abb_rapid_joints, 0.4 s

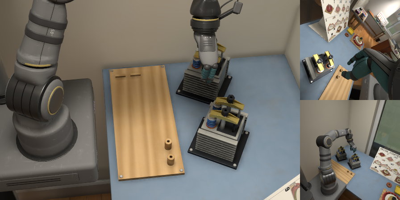R joints -61 25 -55 93 -8 80 106, 456 42 260, 1 12 -99, -11 -99 -12, 15, tips 13 20 104, 13 58 106, 6 36 62. Torso joints 579. Base. Camera 230 -694 1071, 8 64 -77, 99 -12 0
MoveAbsJ [-61.1,25.3,-55.2,92.7,-8.4,80.0,105.8], vmax, fine, tool0;
g_MoveTo 14.6;
Set_thumb [13.1,20.1,104.2];
Set_index [12.9,58.2,105.7];
Set_middle [5.7,36.3,62.1];
Set_torso [579.2];
Set_base [0.0,0.0,0.0];

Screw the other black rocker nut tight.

Stop;
